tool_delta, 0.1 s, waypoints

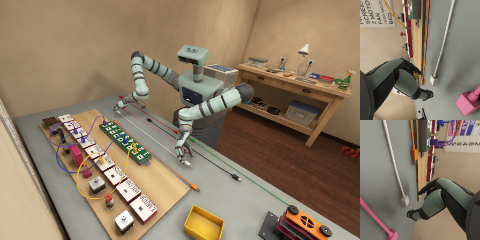R -340 525 942, -54 71 45, -67 -4 -74, 32, tips 13 8 104, 13 70 105, 5 37 62. L 96 527 548, 51 71 -49, 67 4 74, 33, tips 13 -8 105, 13 -70 105, 5 -36 62. Base. Camera 565, 6 51 86, 99 -12 0

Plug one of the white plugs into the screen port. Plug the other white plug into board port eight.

R511499511500500500486t500512500i500489500m500500499 L507500507500500500484t500487500i500512500m500500500 B500500500
